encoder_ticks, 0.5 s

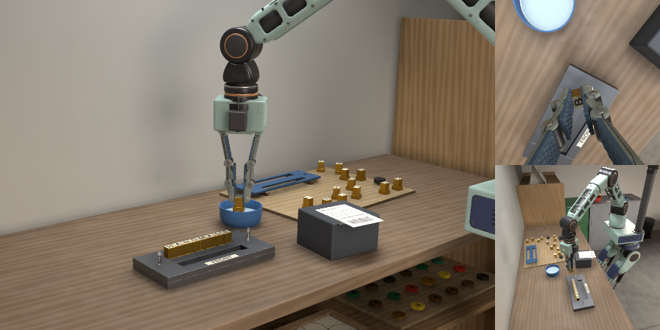R joints -45 42 -9 85 7 54 79, 475 350 916, 0 0 -100, -72 -69 0, 14. Torso joints 354. Base. Camera -522 1166 1298, 74 -62 -25, -64 -77 2
1541,2526,1941,3010,2133,2666,2949,14,354,0,0,2048

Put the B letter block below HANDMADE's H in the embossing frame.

1374,2652,1858,2812,2215,2751,3456,7,354,0,0,2048
